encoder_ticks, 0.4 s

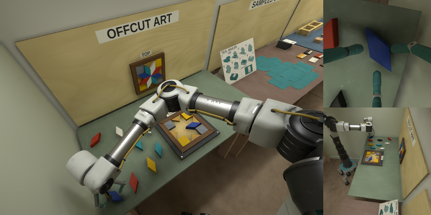R joints 80 30 -95 97 80 -81 43, 589 -81 52, 0 0 -100, 91 42 0, 52, tips 0 -33 199, 28 16 199, -28 16 199. Torso joints 433. Base. Camera 302 43 788, 18 -66 -73, -98 -21 -5
2958,2392,968,3154,2953,1127,2538,52,0,-33,199,28,16,199,-28,16,199,433,0,0,2048

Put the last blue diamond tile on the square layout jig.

2936,2385,958,3140,2928,1145,2544,43,0,-28,199,24,13,199,-24,14,199,433,0,0,2048
